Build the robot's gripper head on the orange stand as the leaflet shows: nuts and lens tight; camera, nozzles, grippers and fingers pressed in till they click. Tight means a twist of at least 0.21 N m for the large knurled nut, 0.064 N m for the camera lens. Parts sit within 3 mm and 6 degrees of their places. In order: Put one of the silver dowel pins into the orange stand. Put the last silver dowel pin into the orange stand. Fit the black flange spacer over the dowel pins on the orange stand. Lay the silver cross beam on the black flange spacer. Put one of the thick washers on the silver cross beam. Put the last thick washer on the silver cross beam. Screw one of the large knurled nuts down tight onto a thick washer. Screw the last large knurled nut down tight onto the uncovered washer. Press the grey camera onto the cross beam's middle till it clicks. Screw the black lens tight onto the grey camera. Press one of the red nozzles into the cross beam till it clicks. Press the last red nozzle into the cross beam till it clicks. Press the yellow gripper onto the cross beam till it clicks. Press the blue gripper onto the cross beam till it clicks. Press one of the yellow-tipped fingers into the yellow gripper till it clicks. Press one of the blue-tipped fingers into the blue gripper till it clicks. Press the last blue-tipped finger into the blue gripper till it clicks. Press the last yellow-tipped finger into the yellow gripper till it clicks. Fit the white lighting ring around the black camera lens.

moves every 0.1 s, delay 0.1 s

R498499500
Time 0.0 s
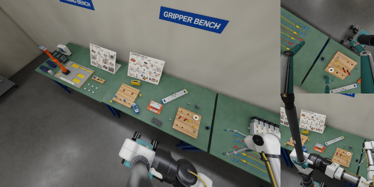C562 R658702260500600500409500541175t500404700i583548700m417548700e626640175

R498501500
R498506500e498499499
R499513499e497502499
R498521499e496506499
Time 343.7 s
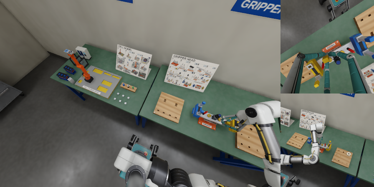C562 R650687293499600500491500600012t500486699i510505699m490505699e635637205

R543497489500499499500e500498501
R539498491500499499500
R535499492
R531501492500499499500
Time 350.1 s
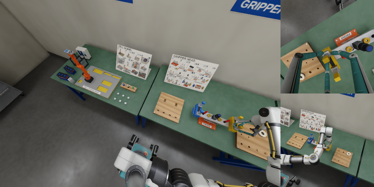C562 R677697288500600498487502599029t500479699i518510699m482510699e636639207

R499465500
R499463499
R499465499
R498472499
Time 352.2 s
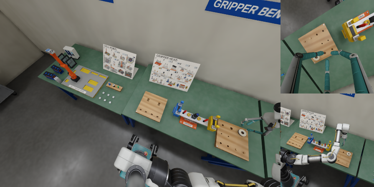C562 R677681288500600498487502599030t500479699i518511699m482510699e634635211

B509478500
B504490500
hold
hold
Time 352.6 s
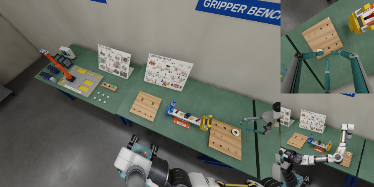C562 R675681289500600498487502599030t500479699i518511699m482510699e631634212

hold
R501500499
hold
hold
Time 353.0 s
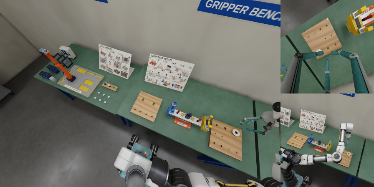C562 R677680288501600498487502599030t500479699i518511699m482510699e635634211

hold
hold
hold
R506506498t500498500i502501500m498501500
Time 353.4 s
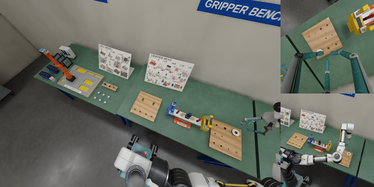C562 R677680288500600498487502599030t500479699i518511699m482510699e635635211

R514515496t500492500i507504500m493504500
R523527494t500487500i511507500m489507500
R528536493501500500500t500484500i514508500m486508500
R530544493
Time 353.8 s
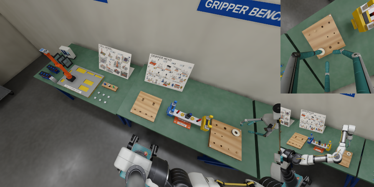C562 R683687287500600498487502599051t500468699i527516699m473516700e636636212

R530549493
R526550494m498501500
R521548495501499499500e501510505
R514544496e501509506
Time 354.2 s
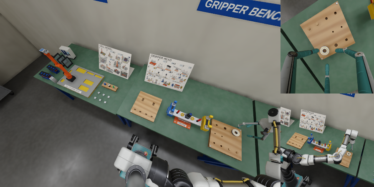C562 R694705285499600498487502599067t500460699i534520699m466520699e636641213

R510539496
R505534498501500499500
R503530498
R501524499
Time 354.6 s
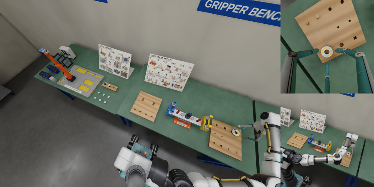C562 R698720284500600499486501599067t500460699i534520699m465520699e636644214

R499518499
R498510499
hold
hold
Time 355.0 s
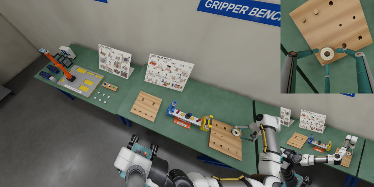C562 R699726284500600499486501599067t500460699i534520699m465520699e636647214

hold
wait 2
R498503499
R498507499
R498510499
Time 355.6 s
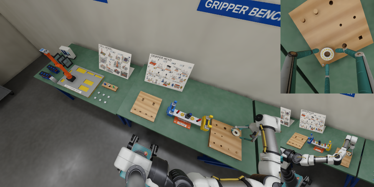C562 R699727284500600500486501599067t500460699i534520699m465520699e637647214

R499510500
R498508500
R498506500t500502500i498499500m502499500
R498503499t500505500i496498500m504498500
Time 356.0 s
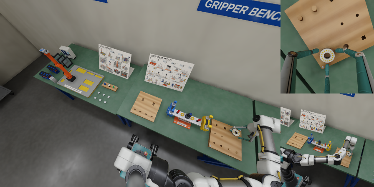C562 R699731284500600499486501599067t500460699i534520699m465520699e637648215

hold
Rt500505500i496498500m504497500
Rt500504500i496497500m504497500
Rt500504500i496497500m504497500
